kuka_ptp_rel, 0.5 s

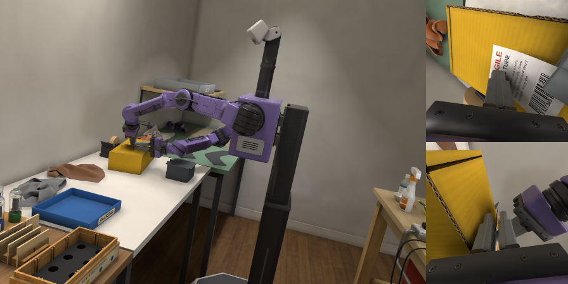R joints 42 23 103 97 -59 78 -22, 603 -20 114, 99 5 -13, 13 1 99, 12. L joints 100 -23 -3 36 -151 60 172, 659 -86 106, 12 -55 -83, -14 82 -56, 0. Torso joints 765. Base. Camera -62 1491 554, 19 -96 -22, -96 -22 17

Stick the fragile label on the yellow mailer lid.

R: PTP_REL {A1 -2.90, A2 3.16, A3 0.24, A4 7.14, A5 -1.57, A6 3.82, A7 -3.43}
L: GRIP(2.9)
